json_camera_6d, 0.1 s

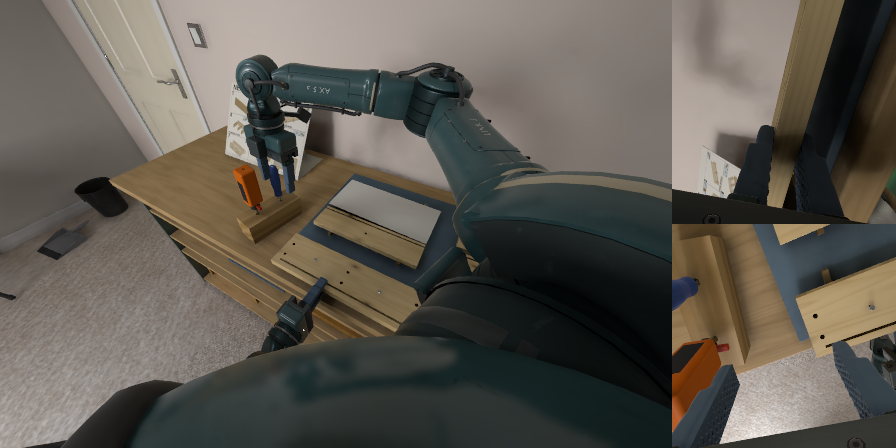R -138 -102 542, -2 72 69, 78 44 -44, 75. L -34 150 555, 51 -61 60, 0 70 72, 18. Base. Head -40 46. Camera 548, 0 -69 -72
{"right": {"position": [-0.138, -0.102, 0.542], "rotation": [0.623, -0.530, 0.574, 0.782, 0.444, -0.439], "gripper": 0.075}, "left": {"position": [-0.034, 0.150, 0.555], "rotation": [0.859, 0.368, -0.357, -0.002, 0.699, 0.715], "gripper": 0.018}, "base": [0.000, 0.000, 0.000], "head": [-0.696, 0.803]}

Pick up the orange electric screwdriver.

{"right": {"position": [-0.180, -0.134, 0.550], "rotation": [0.650, -0.510, 0.563, 0.759, 0.468, -0.453], "gripper": 0.075}, "left": {"position": [-0.034, 0.149, 0.554], "rotation": [0.858, 0.366, -0.359, 0.003, 0.696, 0.718], "gripper": 0.001}, "base": [0.000, 0.000, 0.000], "head": [-0.695, 0.802]}
